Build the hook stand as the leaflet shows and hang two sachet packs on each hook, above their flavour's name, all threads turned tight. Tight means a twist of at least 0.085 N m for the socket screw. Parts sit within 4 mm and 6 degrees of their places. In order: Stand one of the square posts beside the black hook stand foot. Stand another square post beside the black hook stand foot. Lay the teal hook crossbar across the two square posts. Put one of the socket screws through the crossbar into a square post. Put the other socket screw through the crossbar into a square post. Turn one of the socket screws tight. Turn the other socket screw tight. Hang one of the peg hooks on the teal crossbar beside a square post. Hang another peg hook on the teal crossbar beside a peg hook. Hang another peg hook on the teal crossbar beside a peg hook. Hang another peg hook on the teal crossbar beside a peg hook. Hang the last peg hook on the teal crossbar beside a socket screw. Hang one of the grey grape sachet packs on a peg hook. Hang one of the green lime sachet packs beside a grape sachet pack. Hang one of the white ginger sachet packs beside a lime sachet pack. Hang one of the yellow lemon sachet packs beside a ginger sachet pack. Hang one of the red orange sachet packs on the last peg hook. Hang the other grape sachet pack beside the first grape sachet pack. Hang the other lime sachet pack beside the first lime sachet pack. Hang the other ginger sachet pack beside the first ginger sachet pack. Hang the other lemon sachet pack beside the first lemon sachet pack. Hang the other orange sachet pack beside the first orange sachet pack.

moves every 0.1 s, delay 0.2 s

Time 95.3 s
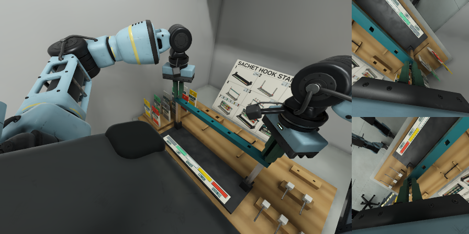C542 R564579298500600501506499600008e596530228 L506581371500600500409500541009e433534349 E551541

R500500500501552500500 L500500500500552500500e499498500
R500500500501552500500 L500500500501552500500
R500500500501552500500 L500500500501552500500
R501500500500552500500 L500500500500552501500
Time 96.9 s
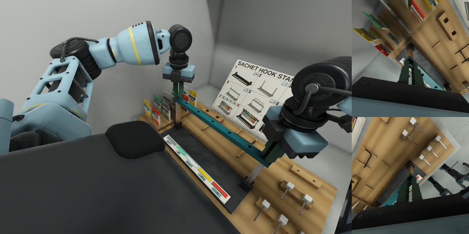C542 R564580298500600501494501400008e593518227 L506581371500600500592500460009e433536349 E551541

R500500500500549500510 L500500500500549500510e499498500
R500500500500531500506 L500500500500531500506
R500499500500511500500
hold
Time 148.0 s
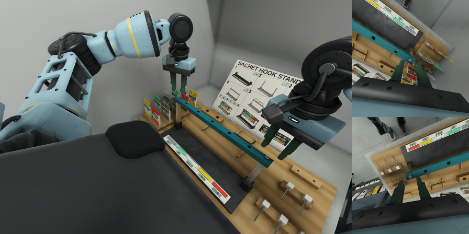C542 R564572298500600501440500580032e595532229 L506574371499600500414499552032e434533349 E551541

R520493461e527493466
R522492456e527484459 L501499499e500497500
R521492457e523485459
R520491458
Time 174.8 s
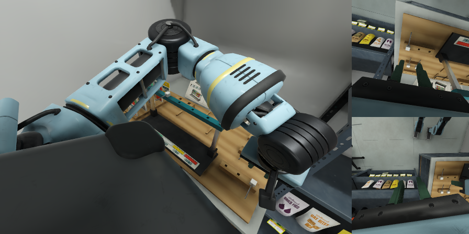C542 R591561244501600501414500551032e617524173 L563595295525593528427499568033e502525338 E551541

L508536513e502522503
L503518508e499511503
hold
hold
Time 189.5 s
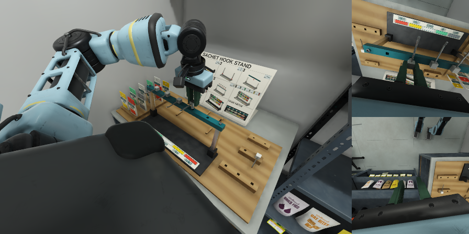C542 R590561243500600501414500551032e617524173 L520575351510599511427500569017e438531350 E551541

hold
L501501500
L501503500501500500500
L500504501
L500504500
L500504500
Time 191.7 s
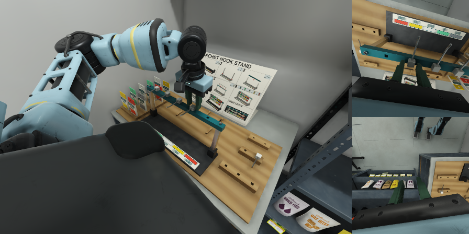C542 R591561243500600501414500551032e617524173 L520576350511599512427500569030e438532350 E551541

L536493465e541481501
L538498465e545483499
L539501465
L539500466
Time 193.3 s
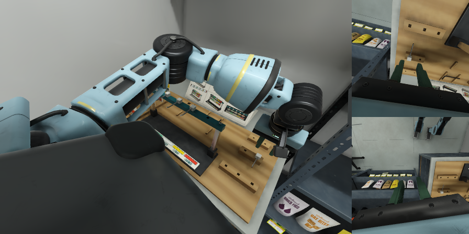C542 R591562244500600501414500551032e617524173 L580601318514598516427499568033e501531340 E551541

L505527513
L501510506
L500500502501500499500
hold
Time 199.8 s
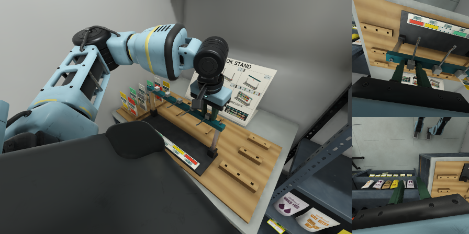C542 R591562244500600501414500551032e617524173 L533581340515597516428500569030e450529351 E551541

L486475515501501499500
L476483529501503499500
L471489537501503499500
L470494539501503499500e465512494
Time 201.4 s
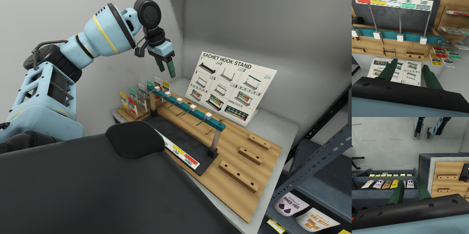C542 R591562244501600501414500551032e617524173 L495563388524595519437500578066e419538343 E551541

hold
L500500500
B500502501
B500507506
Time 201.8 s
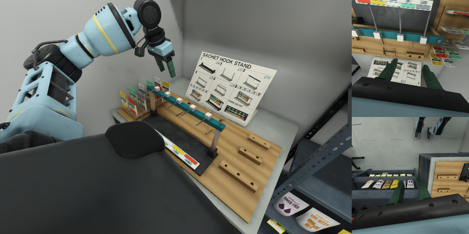C542 R591562244500600501414500551032e617524173 L495563388524595519437500578066e419538344 E551541

B500515512
B499522517
B499528521
B499531523
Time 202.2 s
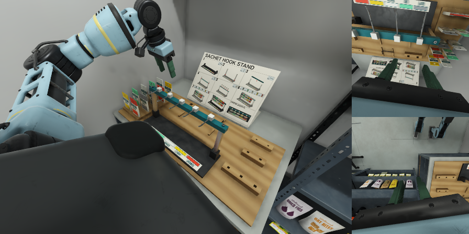C541 R591562244500600501414500551032e616524174 L495562388523595519437500578066e418538344 E551541

B499532524
B499531524
B499527521
B499522517
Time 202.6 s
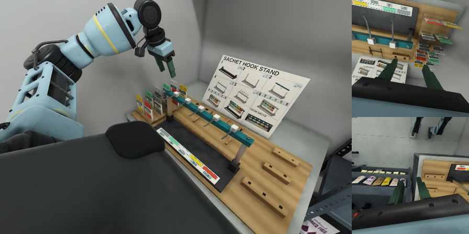C542 R591562244500600501414500551032e617524173 L495563388524595519437500578066e419538343 E551541

B499516512
B500508507
hold
hold
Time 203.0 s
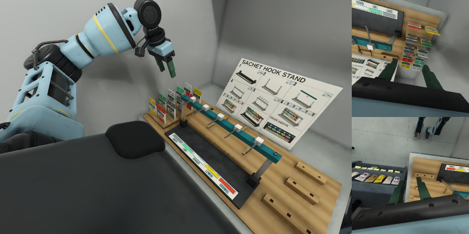C542 R591561243501600501414500551032e617524172 L495563388524595519437500578066e419538343 E551541

hold
hold
hold
hold
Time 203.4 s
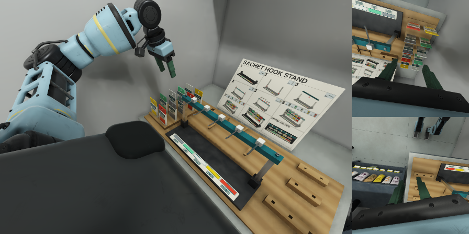C542 R591562244500600501414500551032e617524173 L495563388524595519437500578066e418538344 E551541

hold
hold
R500504500e503513504 L500504500e501505501
R500513501499500501500e508533510 L501514501499500501500e504518504
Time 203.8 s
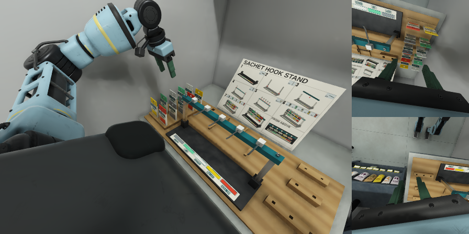C542 R591562244500600501414500551032e617524173 L495563388524595519437500578066e419538344 E551541

R501522501e512550516 L501523501e506531505
R501526501e512557518 L501527501e505537505
R500526500e509555517 L500525500e502536503
R499526499e507549514 L498525499e501533502
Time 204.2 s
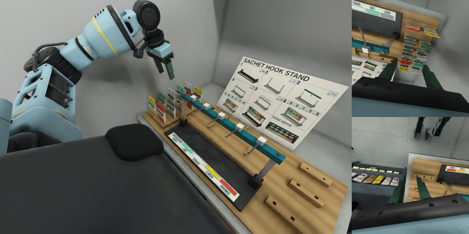C542 R588562242499600500414499552032e617532174 L493564386522596518437500578066e418540343 E551541

R499523499e505536509 L499523499e500530501
R499519500e504524505 L500518500e502528502
R500512500501500499500e503516504 L500511500501500499500e504527503
L499504500e503517501
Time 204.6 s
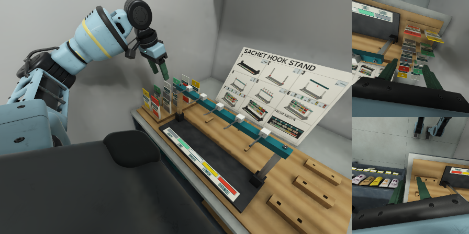C542 R584561238499600500414499552032e616540176 L488563382523596518437500578066e414542340 E551541

R499499500 Le502505500
hold
R500502500
hold
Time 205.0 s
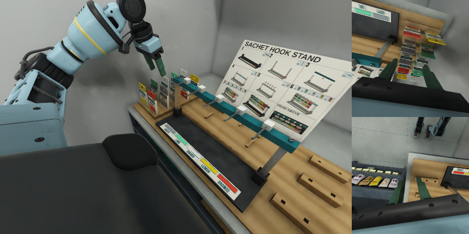C542 R582557236501600501414500552032e615537176 L486558381524595519437500578066e413543340 E551541

hold
L500500500
hold
Le498497500
hold
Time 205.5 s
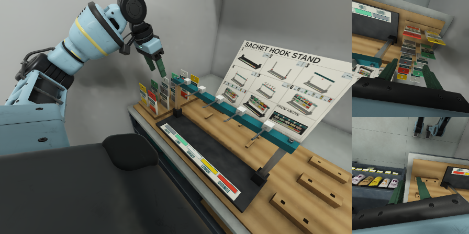C542 R582557236500600501414500552032e615538176 L486559381523595519437500578066e413543340 E551541

Re501500500 Le497494498
hold
L500499500
hold
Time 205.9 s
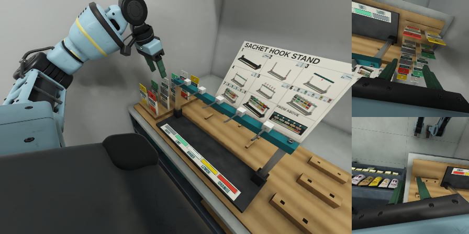C542 R582558237500600501414500552032e615538176 L486559381523595519437500578066e412542339 E551541

Re501500500 Le498496499
hold
hold
hold
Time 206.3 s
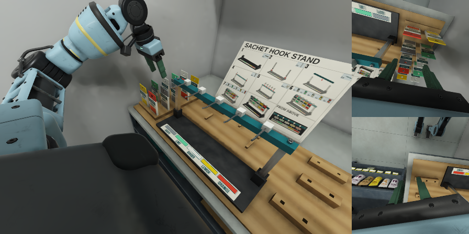C542 R582559237500600501414500552032e615539176 L486560381523595519437500578066e412542339 E551541

hold
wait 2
L506514499502500497500
L511529499504501495500
L508536500503501496500
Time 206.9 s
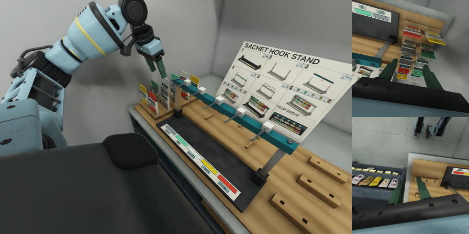C542 R582559237500600501414500552032e615539176 L486560381523595519437500578066e412541339 E551541

L504534500502500497500
L502521500
L501507500
hold
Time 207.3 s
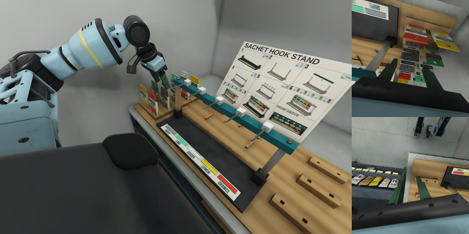C542 R582559237500600501414500552032e615539176 L489574381529593523437500578066e407542336 E551541

hold
L500514499
L500529499
L500533499
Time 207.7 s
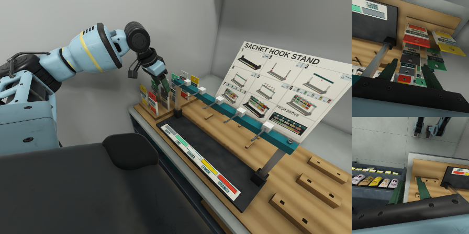C542 R582559237500600501414500552032e615539176 L490575381529593523437500578066e406542336 E551541

L500529499
L500518500
L500507500
L500501500
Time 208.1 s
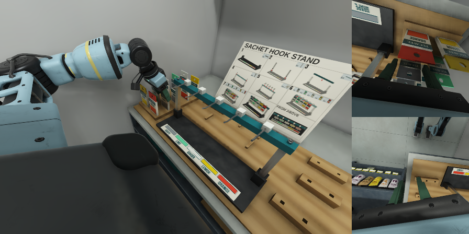C542 R582559237500600501414500552032e615539176 L490588380529593523437500578066e404542334 E551541

hold
L500500500500500500460
L500500500500500500460
L500500500500500500460
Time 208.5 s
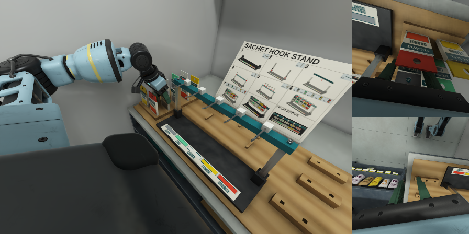C542 R582559237500600501414500552032e615539176 L490590380529593524437500578066e404542334 E551541

L500500500500500500490
L500500500500500500490
L500500500500500500490
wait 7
L500501499
hold
hold
hold
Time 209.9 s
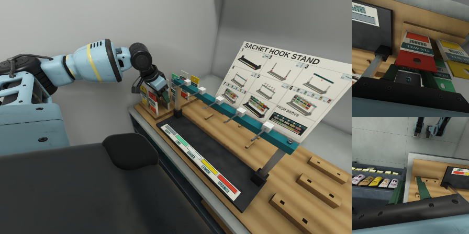C542 R582559237500600501414500552032e615539176 L490590380529593524437500578054e404542334 E551541

L500494500
L500487500
L500474500
L500463500
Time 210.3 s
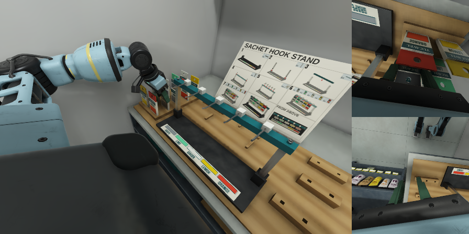C542 R582559237500600501414500552032e615539176 L490588380529593523438500578054e404542334 E551541

L500455500
L500453500
L497453498
L492456494
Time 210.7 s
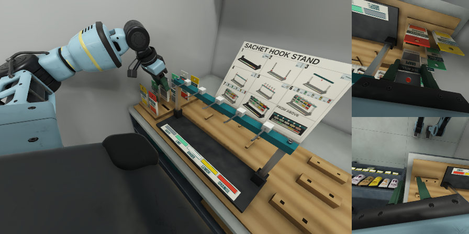C542 R582559237500600501414500552032e615539176 L490572380529593523437500578054e406542335 E551541

L480473484
L470490473
L476499464e469496477
L491501459
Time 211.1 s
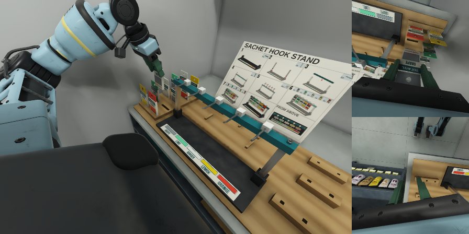C542 R582559237500600501414500552032e615539176 L484557375529593524437500578054e406540336 E551541

L511505459
L525511461
L530517464
L529520467
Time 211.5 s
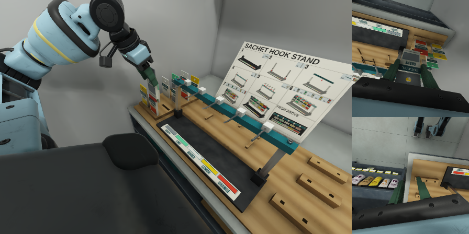C542 R582559237500600501414500552032e615539176 L483558358529593524437500578054e398539329 E551541

L527515472
L523507479
L514502488
L505500496
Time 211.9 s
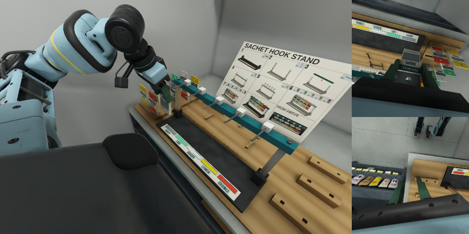C542 R582559237500600501414500552032e615539176 L495565345529593523437500578054e405540335 E551541

hold
hold
L501500501
L503500503
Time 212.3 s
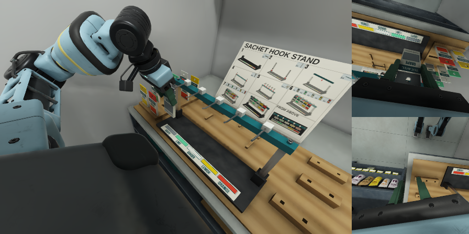C542 R582559237500600501414500552032e615539176 L497565343529593523437500578054e409541338 E551541

L505500505
L507501506
L509502507
L510503507
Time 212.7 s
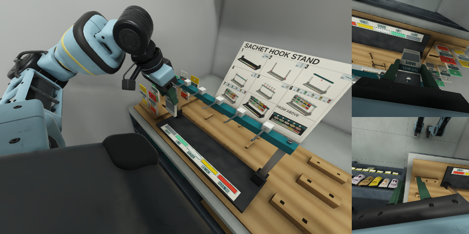C542 R582559237500600501414500552032e615539176 L499565345529593523437500578054e411541338 E551541

L509503508
L509503508
L510502508
L510501507
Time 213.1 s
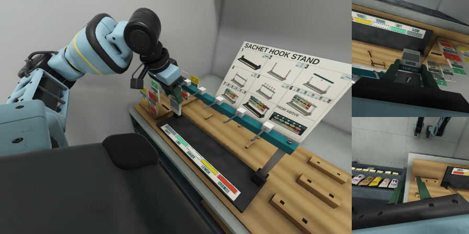C542 R582559237500600501414500552032e615539176 L503566348529593523438500578054e414542341 E551541

L507501505
L504502502
hold
hold
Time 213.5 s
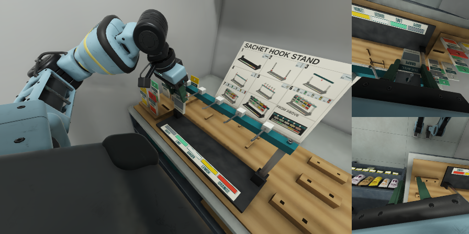C542 R582559237500600501414500552032e615539176 L506567350529593523438500578054e418543342 E551541

hold
L500500500500500500510
L500500500500500500505
hold
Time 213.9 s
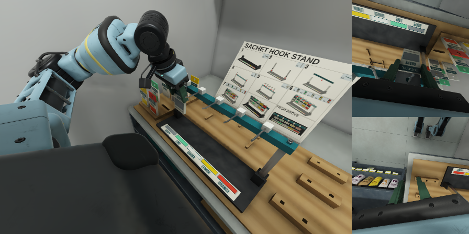C542 R582559237500600501414500552032e615539176 L507567350529593523438500578054e419544343 E551541

hold
L500494500
L500482500
L500468500e510492505
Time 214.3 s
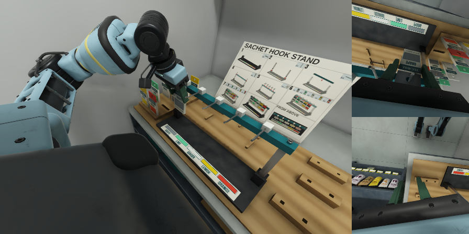C542 R582559237500600501414500552032e615539176 L507567350529593523438500578059e419544343 E551541

L500458500
L496459508
L490471521
L484485534
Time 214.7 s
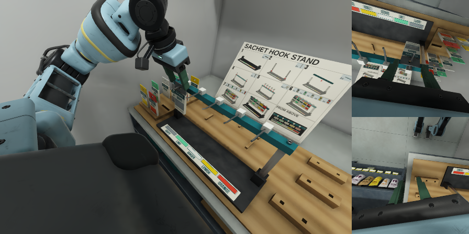C542 R582559237500600501414500552032e615539176 L507553351530593523438500578059e423541345 E551541

L479500543
L477511546500500500507
L475515545
L474519543501500500500
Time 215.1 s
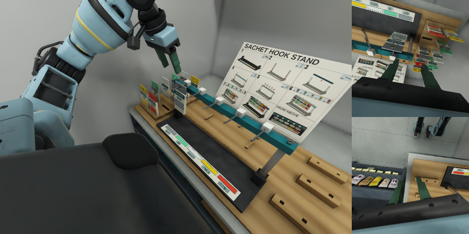C542 R582559237500600501414500552032e615539176 L499548366529593523438501578059e421540344 E551541

L473524540
L472528537
L472529535
L475534529
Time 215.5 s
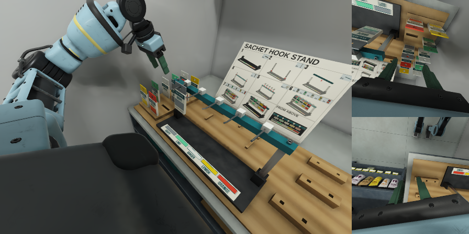C542 R582559237500600501414500552032e615539176 L488558384529593523438500578066e412541339 E551541

L482541521
L489536512
L495517505
hold
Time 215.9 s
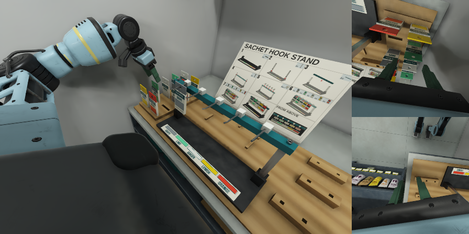C542 R582559237500600501414500552032e615539176 L478574396529593523438500578066e405541335 E551541

hold
hold
L500515500e498503499
L501529500e497503499
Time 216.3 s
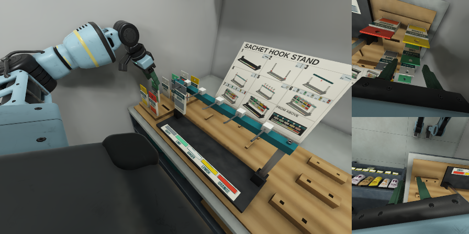C542 R582559237500600501414500552032e615539176 L477576396529593523438500578066e404541334 E551541

L501532500e497502499
L500527500e497500498
L500518500e499501500
L500508500
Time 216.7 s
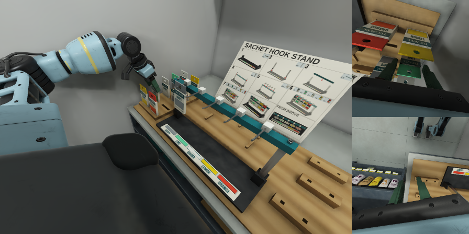C542 R582558237500600501414500552032e615539176 L477586396529593524438500578066e403541333 E551541

hold
hold
L500500500500500500460
L500500500500500500460
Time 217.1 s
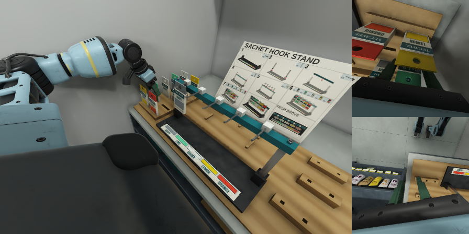C542 R582559237500600501414500552032e615539176 L477590396529593524438500578066e403541333 E551541

L500500500500500500460
L500500500500500500490
L500500500500500500490
L500500500500500500490
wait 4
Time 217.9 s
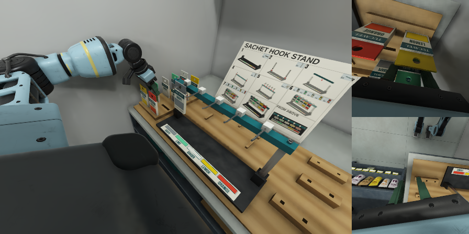C542 R582559237500600501414500552032e615539176 L477590396529593524438500578054e403541333 E551541

L500494500
L500485500
L500472500
L500461499
L500452499
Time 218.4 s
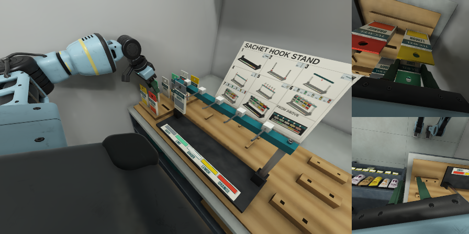C542 R582559237500600501414500552032e615539176 L477585396529593524438500578054e403541333 E551541

L500450499
L499454493
L497462483
L493477468
